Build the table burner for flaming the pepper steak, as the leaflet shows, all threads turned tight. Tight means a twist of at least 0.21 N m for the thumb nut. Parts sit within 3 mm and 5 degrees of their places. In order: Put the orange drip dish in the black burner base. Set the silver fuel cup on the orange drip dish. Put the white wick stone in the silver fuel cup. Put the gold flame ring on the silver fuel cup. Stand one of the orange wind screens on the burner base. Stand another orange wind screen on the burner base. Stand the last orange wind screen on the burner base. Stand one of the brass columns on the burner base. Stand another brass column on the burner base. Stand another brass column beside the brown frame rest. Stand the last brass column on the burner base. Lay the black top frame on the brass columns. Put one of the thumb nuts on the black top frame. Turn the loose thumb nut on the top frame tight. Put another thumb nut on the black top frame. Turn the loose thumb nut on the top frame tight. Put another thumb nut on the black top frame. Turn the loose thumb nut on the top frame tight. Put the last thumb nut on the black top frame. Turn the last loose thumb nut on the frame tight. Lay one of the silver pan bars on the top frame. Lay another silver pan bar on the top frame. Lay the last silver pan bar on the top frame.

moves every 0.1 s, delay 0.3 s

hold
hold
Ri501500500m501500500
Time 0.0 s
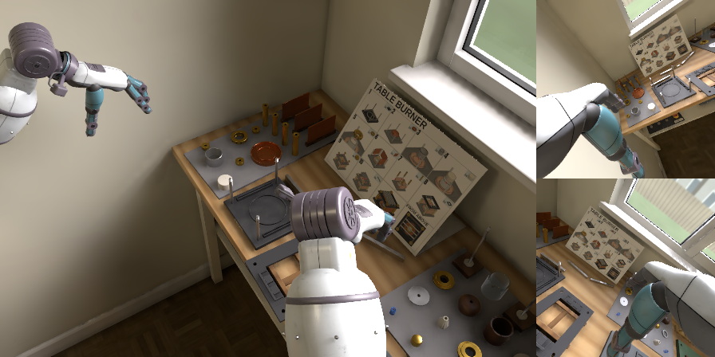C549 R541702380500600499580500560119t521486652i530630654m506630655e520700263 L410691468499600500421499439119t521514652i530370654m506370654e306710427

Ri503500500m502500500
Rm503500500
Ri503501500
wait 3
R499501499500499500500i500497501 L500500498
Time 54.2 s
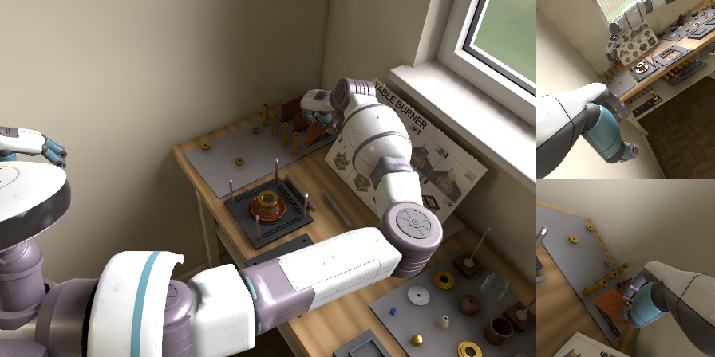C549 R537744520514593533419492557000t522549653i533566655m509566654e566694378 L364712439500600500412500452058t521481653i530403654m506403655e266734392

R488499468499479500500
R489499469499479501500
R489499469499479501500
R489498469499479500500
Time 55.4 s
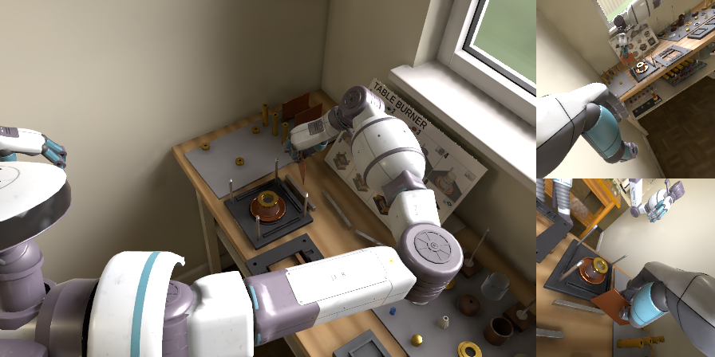C549 R522742483485593532403493476000t522549653i533566655m509566654e571692367 L364712439500600500412500452058t521481653i530403654m506403655e266734392

R491514478499485500500
R496521489499492500500
R499520497
R500512500
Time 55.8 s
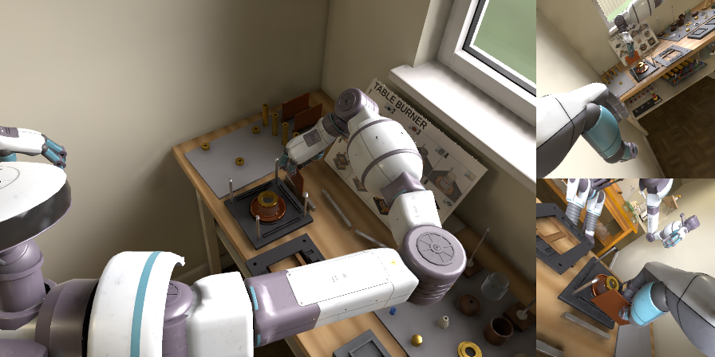C549 R517744470477593527413492451000t522549653i533566655m509566654e571692366 L364712439500600500412500452058t521481653i530403654m506403655e266734392

hold
hold
hold
hold
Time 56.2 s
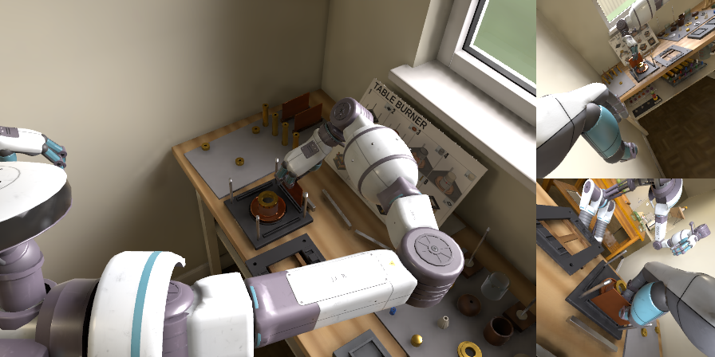C549 R516750469476594525415492448000t522549653i533566655m509566654e571694366 L364712439500600500412500452058t521481653i530403654m506403655e266734392

R499500501497499499500
R498501502495499497500
R497502503493498496500
R498502502493498496500
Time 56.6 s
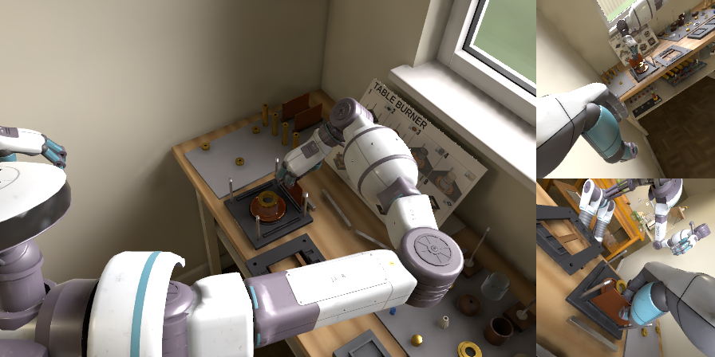C549 R516750469476594525415492448000t522549653i533566655m509566654e571694367 L364712439500600500412500452058t521481653i530403654m506403655e266734392

R499503501495499497500
R500503500
R499502499
R498501499
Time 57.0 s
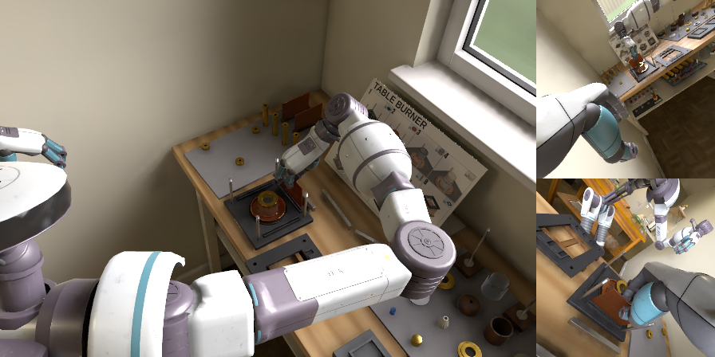C549 R515751469480597516416491446000t522549653i533566655m509566654e569696373 L364712439500600500412500452058t521481653i530403654m506403655e266734392

R498501499
hold
R500501500
R501501500
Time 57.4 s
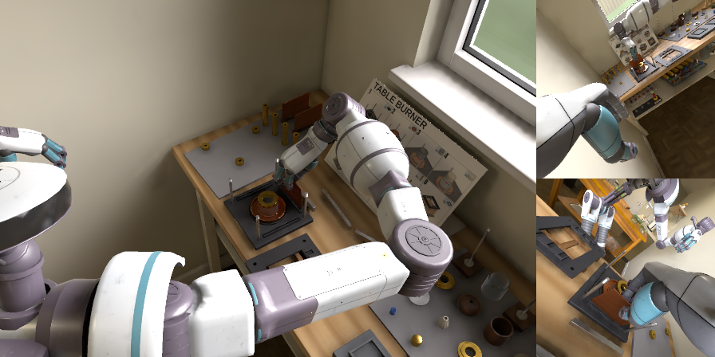C549 R515752469481597515416491447000t522549653i533566655m509566654e568696373 L364712438500600500412500452058t521481653i530403654m506403655e266734392

R501501500
hold
hold
R499501502501500501500
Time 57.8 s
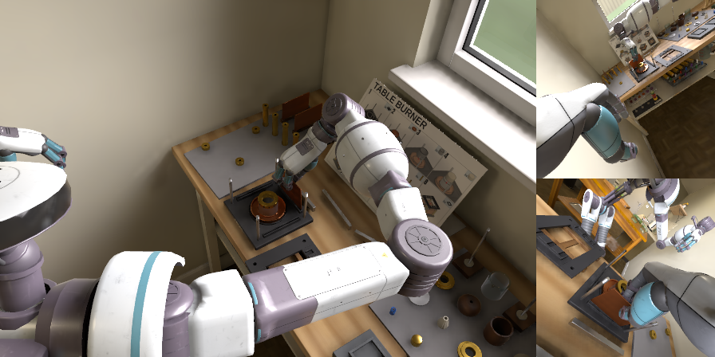C549 R515752469481597515416491447000t522549653i533566655m509566654e568696372 L364712439500600500412500452058t521481653i530403654m506403655e266735392

R498502503502500502500
R499503501504500502500
R501503498505500502500
R502504497505500503500e505494488
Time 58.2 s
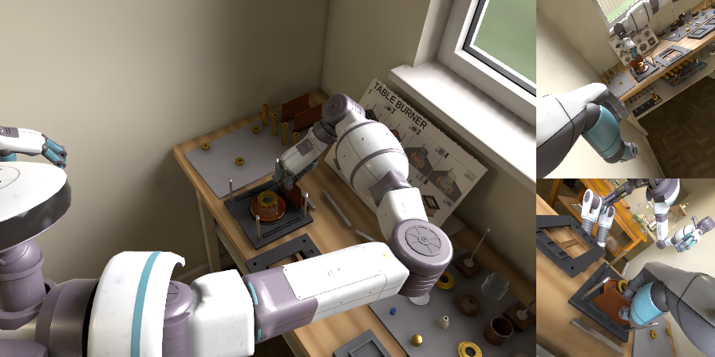C549 R515753470480597516416491447000t522549653i533566655m509566654e568696373 L364712439500600500412500452058t521481653i530403654m506403655e266734392

R503504497505500503500e504495490
R503504498
R502505498
R501503499500500501500
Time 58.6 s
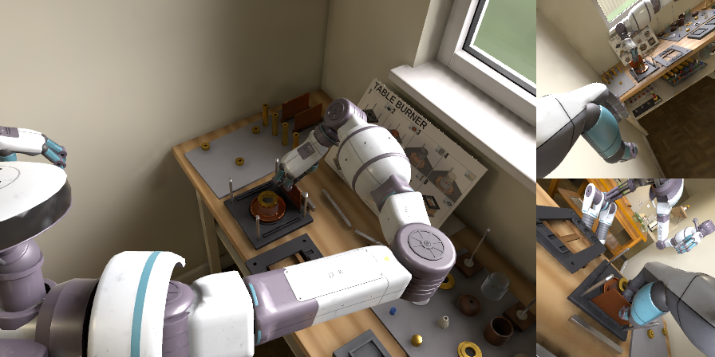C549 R515754469477595522416492446000t522549653i533566655m509566654e570695369 L364712439500600500412500452058t521481653i530403654m506403655e266734392

hold
hold
Rt503526489i497486494m498488494
R501500500t502520492i498490496m499491496
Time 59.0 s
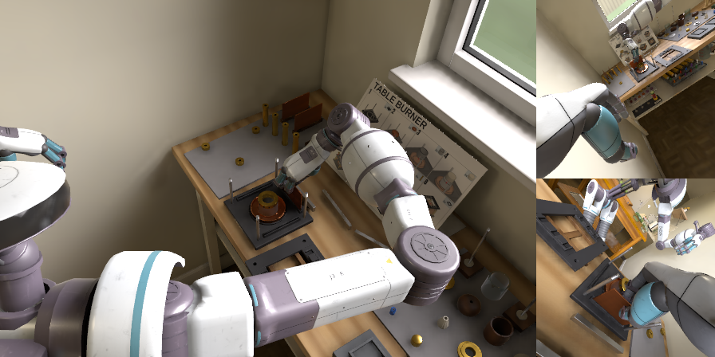C549 R516755469475594524416491446000t522549653i533566655m509566654e570695368 L364712439500600500412500452058t521481653i530403654m506403655e266734392

Rt501514495i499492497m499494497
Rt501509497i499495498m500496498
Rt500503499i499498499m499499499
R500500500t500501500i499500500m499500500
Rt500500499
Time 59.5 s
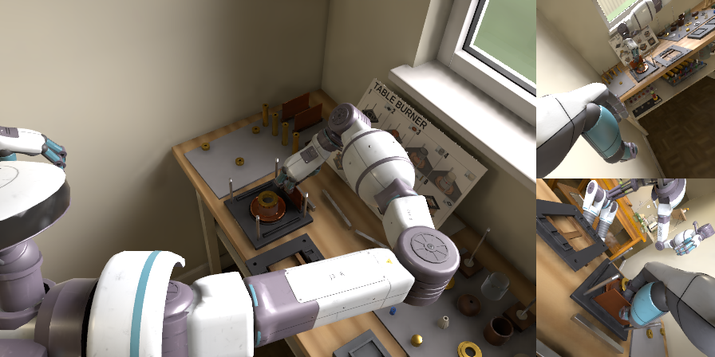C549 R516755469475594524416491446000t521548653i534566655m509566654e570695368 L364712439500600500412500452058t521481653i530403654m506403655e266734392

Rt500500499i500501500m500501500
Rt500500499
Rt500499500i500502500m501502500
Rt500495501i500506500m500506500
Rt500492501i500509500m500508500
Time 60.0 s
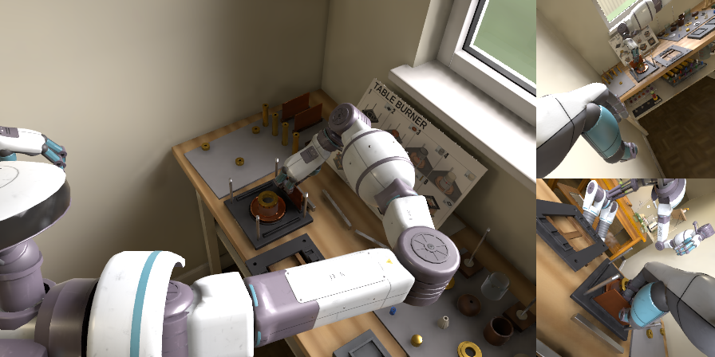C549 R516755469475594524416491446002t521546652i533568655m508568654e570695368 L364712439500600500412500452058t521481653i530403654m506403655e266734392

Rt500494500
Rt500497500i500504500
hold
hold
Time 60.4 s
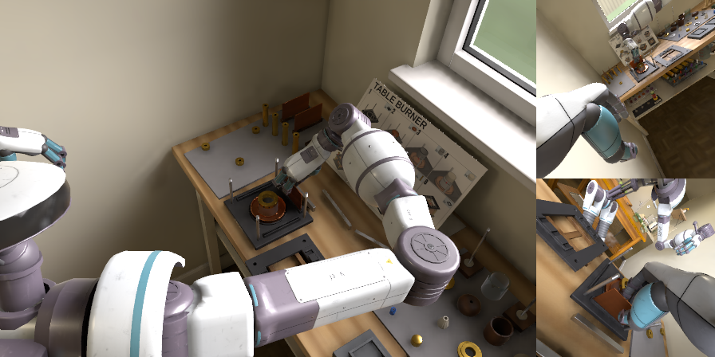C549 R516755469475594524416491446016t521539653i533576655m509575654e570695368 L364712439500600500412500452058t521481653i530403654m506403655e266734392

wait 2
Rt500501500i500498500m500499500
R501500501t500505500i500494500m500496500
hold
Rt500504500i500495500m500495500
Rt501500500i500499500m501500500
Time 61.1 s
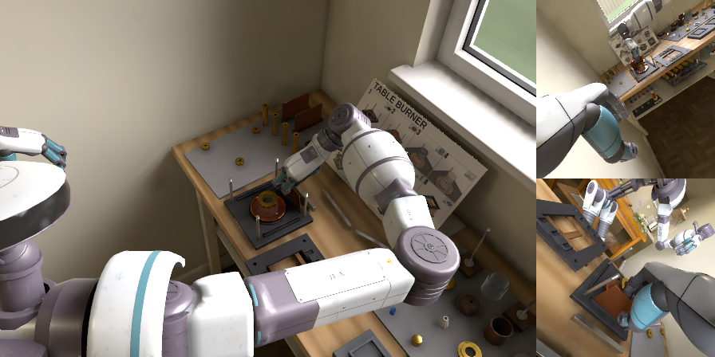C549 R516755469475594524416491446016t521539653i533576655m509576654e570695368 L364712439500600500412500452058t521481653i530403654m506403655e266734392

Rt500503499i500497499m500499499
Rt500501500i500499500m500499500
Rt500499500m500500501
Rt500501500i500499500m500500501
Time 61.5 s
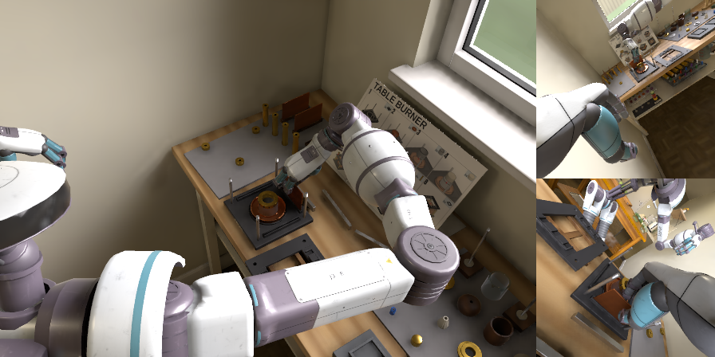C549 R516755469475594524416491446007t522543653i533571655m509572654e570695368 L364712439500600500412500452058t521481653i530403654m506403655e266734392

Rt500499500i500501500m500501500
Rt500497500i500505499m500503499
Rt500495501i500507500m500505500
Ri500506500
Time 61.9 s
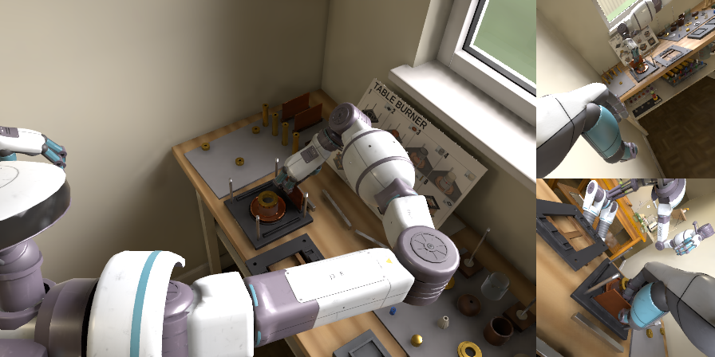C549 R516755469475594524416491446006t522544653i533569655m509572655e570695368 L364712439500600500412500452058t521481653i530403654m506403655e266734392

hold
Rt500499500
hold
hold
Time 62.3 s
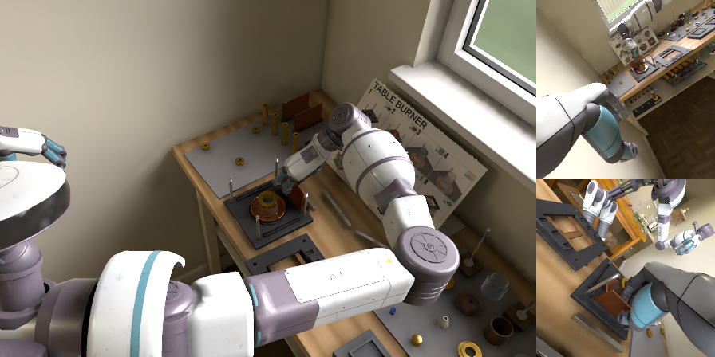C549 R516755469475594524416491446016t521540654i533576654m509577655e570695368 L364712439500600500412500452058t521481653i530403654m506403655e266734392

hold
R499500499
Rt500503500i500499500m500498500
Rt500506500i500496500m500495500
Rm500495500
Ri500495500m500496500
Rt500503499i500499500m500498499
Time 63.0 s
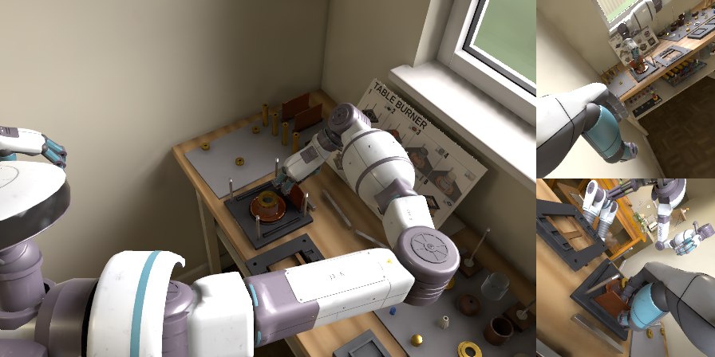C549 R516755469475594524416491446013t522542654i533575655m509575655e570695368 L364712439500600500412500452058t521481653i530403654m506403655e266734392

Rt500504499i500499500m500498499
Rt499500500m500499500
Rt500502500i500498500m500499500
hold
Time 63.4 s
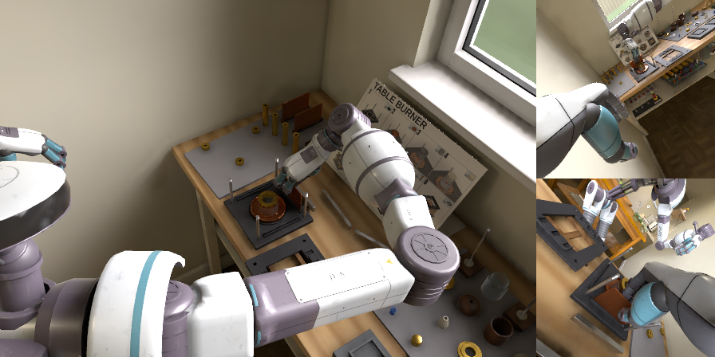C549 R516755469475594524416491446004t522547653i533572655m509570654e570695368 L364712439500600500412500452058t521481653i530403654m506403655e266734392

Rt500500499i500500499m500501500
Rt500495500i500504500m500504500
Rt500492500i500506500m500506500
hold
Ri500503500m500503500
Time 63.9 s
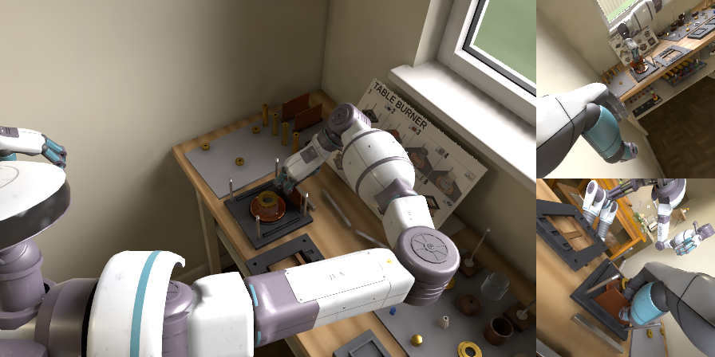C549 R516755469475594524416491446003t521547653i533570654m509570654e570695368 L364712439500600500412500452058t521481653i530403654m506403655e266734392

hold
Rm500501500
hold
hold
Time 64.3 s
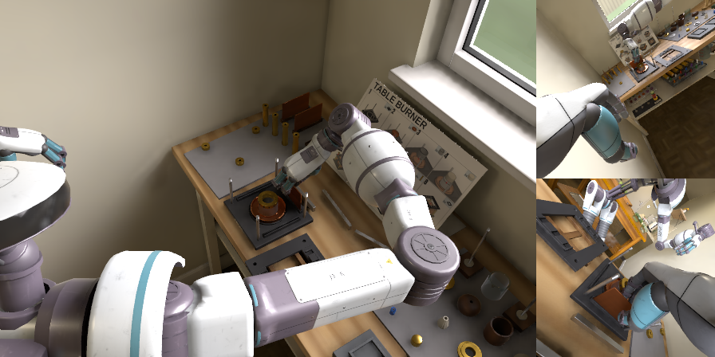C549 R516755469475594524416491446016t521540653i533576654m509576654e570695368 L364712439500600500412500452058t521481653i530403654m506403655e266734392

hold
R500498500
R500488500
R500476501500501500500
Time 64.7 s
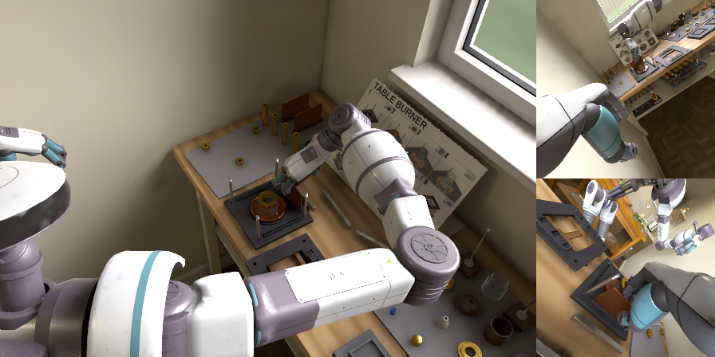C549 R516755469475594524416491446016t522540653i533577654m509577654e570695368 L364712439500600500412500452058t521481653i530403654m506403655e266734392

R501467508499504500500
R503468517498509500500t500497500i500502500m500502500
R505479527496514501500
R507492534495518501500i500502500m500502500e494500516
